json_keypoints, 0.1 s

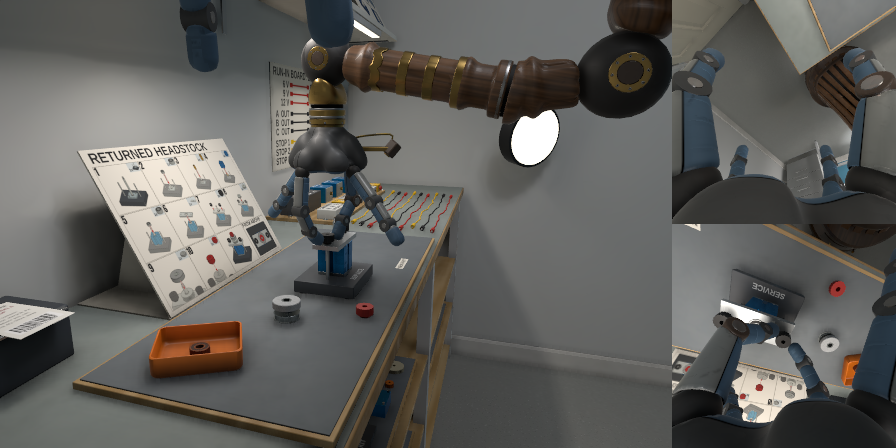R 540 -341 123, 0 0 -100, 57 82 0, 27, tips 0 -23 179, 146 0 158, 0 23 179, -145 0 159. L 559 205 368, 0 0 -100, 0 -100 0, 195, tips 0 110 179, 110 0 179, 0 -110 179, -110 0 179. Base. Camera 412 435 322, 14 -96 -23, -99 -15 0
{"right": {"points": [539.9, -340.7, 242.8, 526.2, -360.5, 122.9, 553.1, -321.9, 122.7], "thumb": [0.0, -23.3, 178.8], "index": [145.6, 0.2, 157.9], "middle": [-0.2, 23.2, 178.6], "ring": [-144.8, 0.1, 158.7]}, "left": {"points": [559.0, 204.9, 488.3, 558.7, 97.5, 368.1, 558.7, 312.9, 368.5], "thumb": [0.0, 109.7, 178.9], "index": [109.8, 0.0, 178.8], "middle": [0.0, -109.8, 178.8], "ring": [-109.8, 0.0, 178.8]}, "base": [0.0, 0.0, 0.000]}

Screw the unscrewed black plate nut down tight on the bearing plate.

{"right": {"points": [540.3, -340.5, 242.9, 526.9, -359.8, 123.1, 553.3, -322.4, 122.8], "thumb": [0.0, -21.9, 178.8], "index": [145.7, 0.2, 157.8], "middle": [0.1, 23.2, 179.3], "ring": [-145.4, 0.1, 158.4]}, "left": {"points": [559.0, 205.2, 488.3, 558.6, 97.7, 368.1, 558.6, 313.1, 368.5]}, "base": [-0.2, 0.0, 0.000]}
